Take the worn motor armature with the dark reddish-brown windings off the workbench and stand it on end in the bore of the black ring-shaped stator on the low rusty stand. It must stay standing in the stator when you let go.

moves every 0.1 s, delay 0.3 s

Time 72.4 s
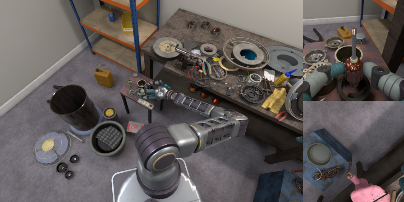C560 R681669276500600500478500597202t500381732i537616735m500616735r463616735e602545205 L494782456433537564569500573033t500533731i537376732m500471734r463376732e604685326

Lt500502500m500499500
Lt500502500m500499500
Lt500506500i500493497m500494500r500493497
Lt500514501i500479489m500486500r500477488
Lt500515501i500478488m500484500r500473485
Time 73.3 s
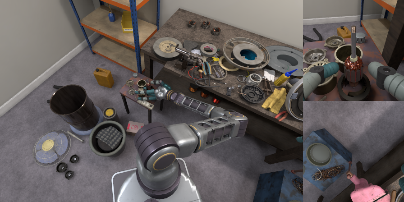C560 R681669276500600500478500597202t500381732i537616735m500616735r463616735e602545205 L494783456433537564569500573065t500548732i537356722m500455734r463352720e604686325

L502494497
L506490493i500499499r500494495
L512485488i500498498
L516480483r500497497
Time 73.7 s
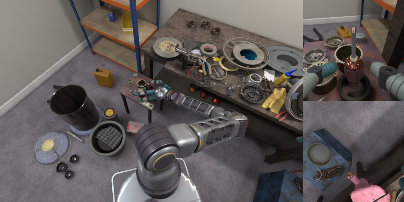C560 R681669276500600500478500597202t500381732i537616735m500616735r463616735e602545205 L494783456433537564569500573070t500550731i537336707m500452734r463340711e604686325

L520474475e518473479
L522471469e520469473
L521472467e518469473
L516476470e514471479
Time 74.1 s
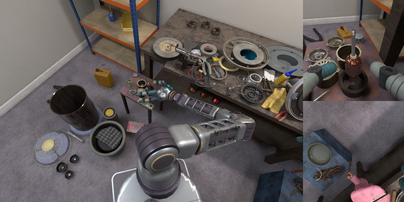C560 R681669276500600500478500597202t500381732i537616735m500616735r463616735e602545205 L500777450433538564569499572070t500550731i537338709m500452734r463336707e609681320

L510482477500498501500e510476486
L506488484e506483493
L503493492
hold
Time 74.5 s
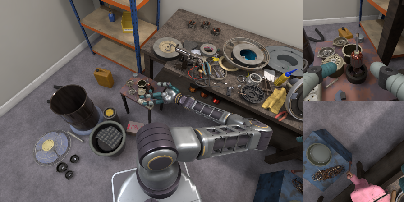C560 R681669276500600500478500597202t500381732i537616735m500616735r463616735e602545205 L508766438434538565570499572070t500550731i537338709m500452734r463336707e616670307

hold
hold
hold
hold
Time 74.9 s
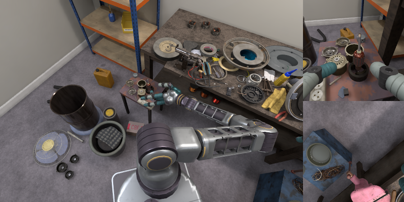C560 R681669276500600500478500597202t500381732i537616735m500616735r463616735e602545205 L510764435433538564569500572070t500550731i537338709m500452734r463336707e618666304

hold
L499498499
hold
hold
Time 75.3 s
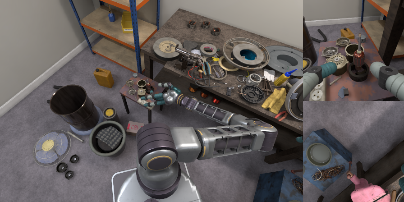C560 R681669276500600500478500597202t500381732i537616735m500616735r463616735e602545205 L510764435433537564569500573070t500550731i537338709m500452734r463336707e618666304

hold
hold
hold
hold
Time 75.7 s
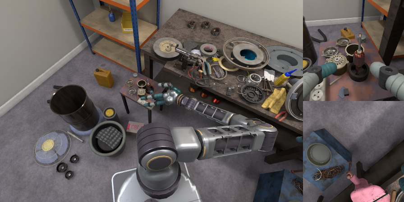C560 R681669276500600500478500597202t500381732i537616735m500616735r463616735e602545205 L510764435433537564569500573070t500550731i537338709m500452734r463336707e618666304

done
